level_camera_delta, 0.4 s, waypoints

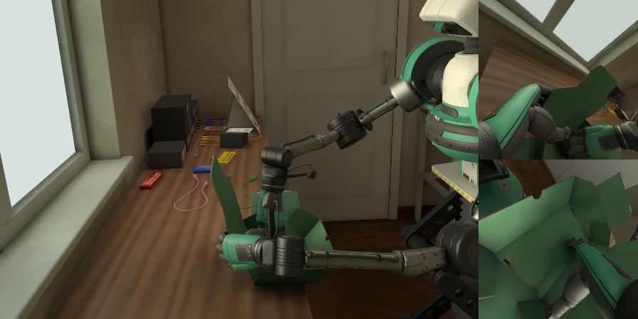R 45 574 1139, -31 87 38, 13 43 -89, 96, tips 15 -36 106, 21 130 106, 4 130 108, -12 131 104, -31 124 85. L -13 469 951, 11 25 96, 98 -16 -7, 53, tips 15 -13 125, 21 -82 126, 4 -80 125, -12 -81 121, -27 -83 109. Base. Camera 1371, -1 30 96, 100 5 0

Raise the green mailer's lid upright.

R503514506508499500500i510493505m500500500r500499501l500501499 L561486497510513525499t500501500i500502500m500501500r500500500 B500500500
